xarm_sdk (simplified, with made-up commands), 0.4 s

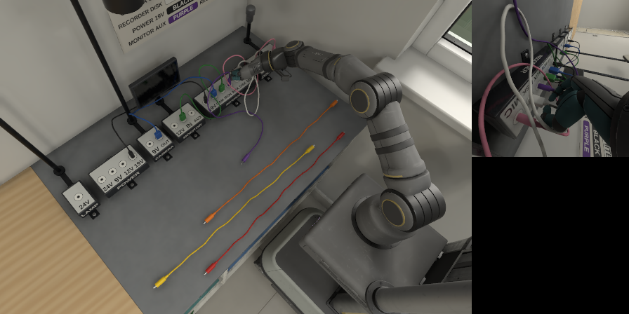R 697 -69 870, 77 -5 -64, 9 100 3, 5, tips 15 27 90, 15 52 91, 6 37 58. Base. Camera 213 452 1655, 29 -34 -90, -69 -72 5
arm.set_servo_cartesian([697.3, -68.6, 870.4, 177.0, 50.5, 172.7])
arm.set_gripper_position(49)
arm.move_thumb(14.6, 27.3, 90.4)
arm.move_index(14.8, 52.2, 91.4)
arm.move_middle(5.6, 37.0, 58.3)
base.move(0.0, 0.0, 0.0)

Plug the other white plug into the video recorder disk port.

arm.set_servo_cartesian([697.6, -68.1, 871.6, 177.0, 50.6, 172.7])
arm.set_gripper_position(45)
arm.move_thumb(14.1, 26.6, 90.3)
arm.move_index(15.1, 51.9, 91.6)
arm.move_middle(5.6, 37.0, 62.3)
